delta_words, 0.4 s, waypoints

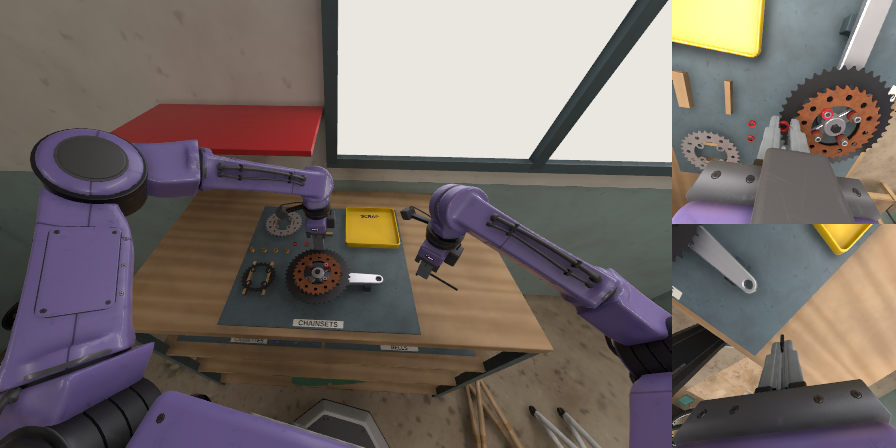R 218 475 301, 0 100 0, 64 0 77, 4. L -48 507 417, 0 100 0, -5 0 -100, 15. Base. Head 13 46. Camera 598, 0 72 70, 100 0 0

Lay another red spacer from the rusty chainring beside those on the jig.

R right 0 close 4 L left 10 down 51 away 59 tipaway 1 close 15 B500500500 E500500
